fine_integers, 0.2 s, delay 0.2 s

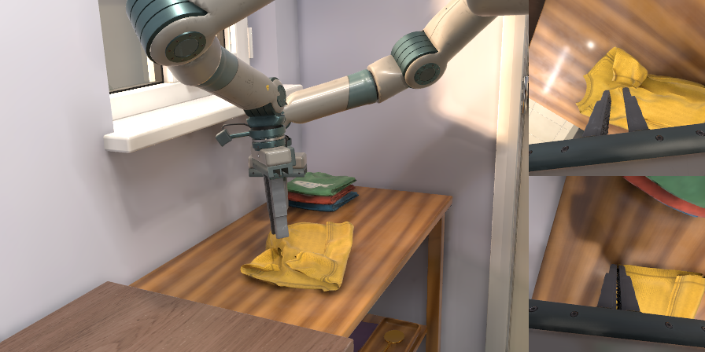R 576 112 795, 0 -1 -100, -82 -57 0, 3. L 405 280 868, -11 0 -99, 87 -48 -10, 23. Base. Camera -388 1034 1285, 71 -65 -27, -68 -73 -5
57604,11204,79463,27750,-14620,20,303,40511,27995,86787,-26488,-15754,1407,2319,0,0,0

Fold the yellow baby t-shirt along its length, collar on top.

57599,11168,79334,27742,-14645,15,219,40668,29370,85666,-27583,-14459,718,2319,5,12,-5
